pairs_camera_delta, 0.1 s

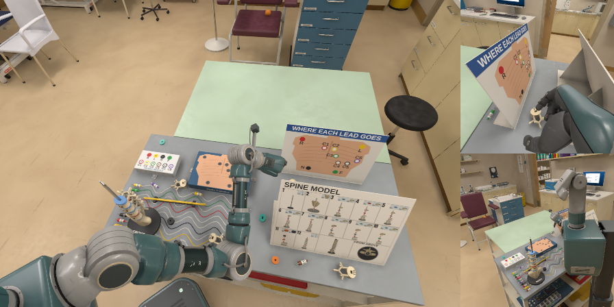R 175 34 927, 18 10 98, 95 23 -20, 32, tips 15 14 124, 15 80 126, 6 44 74, -10 40 66, -21 39 60. Base. Camera 969, -5 -58 -82

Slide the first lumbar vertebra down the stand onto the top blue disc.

position x=+38 y=+35 z=+34 rotation rx=+0.2 ry=+10.5 rz=+14.6 grip=-1 thumb thumb_x=-1 thumb_y=+0 thumb_z=+0 index index_x=+0 index_y=+0 index_z=+0 middle middle_x=+0 middle_y=+0 middle_z=+0 little little_x=-1 little_y=+0 little_z=+0 | base forward=+0 left=+0 turn_left=+0.0
